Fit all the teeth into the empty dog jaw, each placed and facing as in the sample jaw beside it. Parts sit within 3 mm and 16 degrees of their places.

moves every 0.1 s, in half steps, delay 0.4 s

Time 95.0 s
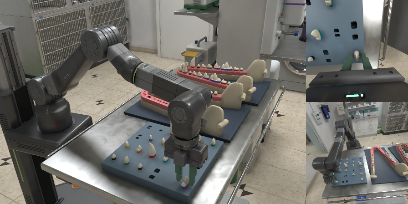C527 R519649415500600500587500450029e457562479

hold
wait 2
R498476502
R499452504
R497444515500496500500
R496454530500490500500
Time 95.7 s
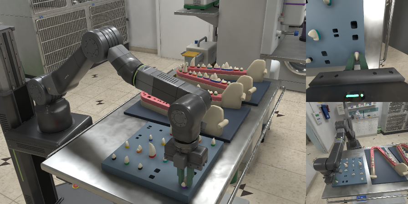C527 R519650415500600500587500450015e458562479

R495462559500480500500
R492464586500470500500
R491466607500462500500
R490468619500458500500
R489470623500456500500
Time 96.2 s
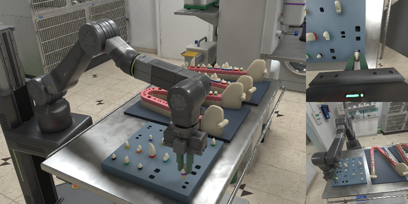C527 R518639422500600500591500458015e454554484

R489470625502456500500
R491472623502456502500
R491474623500456502500
R489478623500456500500
R489482623502456500500
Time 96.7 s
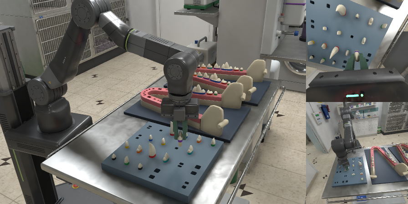C527 R517630453500600500600500496015e446537503

R489488623502456500500
R491494623500456500500
R490498621500456500500
R490504619502458500500
R489514609502462500500
